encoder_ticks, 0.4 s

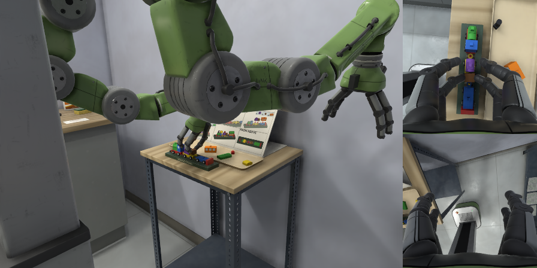R joints 13 12 62 46 126 149 -150, 592 -289 205, 14 9 -99, -19 -97 -12, 126, tips 18 -74 147, 18 74 147, -18 74 147, -18 -74 147. L joints -13 -21 71 50 103 133 -39, 466 225 62, -1 46 -89, 100 5 1, 32, tips 18 24 147, 18 -24 147, -18 -16 145, -18 16 145. Torso joints 773. Base. Camera -179 -492 389, 67 68 -28, 70 -71 -4
2201,2181,2759,2568,3487,3744,346,126,18,-74,147,18,74,147,-18,74,147,-18,-74,147,1901,1805,2852,2621,3225,3559,1602,32,18,24,147,18,-24,147,-18,-16,145,-18,16,145,773,0,0,2048

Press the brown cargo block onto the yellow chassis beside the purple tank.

2201,2181,2759,2568,3487,3744,346,126,18,-74,147,18,74,147,-18,74,147,-18,-74,147,1901,1811,2834,2624,3236,3544,1616,32,18,24,147,18,-24,147,-18,0,138,-18,1,138,773,0,0,2048
